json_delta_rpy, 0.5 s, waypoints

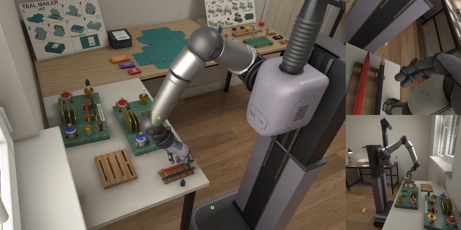R 349 -72 76, 0 0 -100, -86 51 0, 31, tips 13 18 104, 20 61 105, 6 61 105, -8 34 55. Base. Camera 686 493 854, -35 -67 -65, -90 42 6

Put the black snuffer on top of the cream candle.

{"arm": {"position": {"x": 2.9, "y": 48.4, "z": -21.7}, "rotation": {"roll": 0.5, "pitch": -0.5, "yaw": 7.6}, "grip": 0.39, "thumb": {"thumb_x": 0.1, "thumb_y": -0.3, "thumb_z": 0.0}, "index": {"index_x": 0.0, "index_y": 0.3, "index_z": 0.0}, "middle": {"middle_x": 0.0, "middle_y": 0.1, "middle_z": 0.0}, "ring": {"ring_x": 0.0, "ring_y": 0.0, "ring_z": 0.1}}, "base": {"forward": -0.1, "left": -0.1, "turn_left": 0.0}}
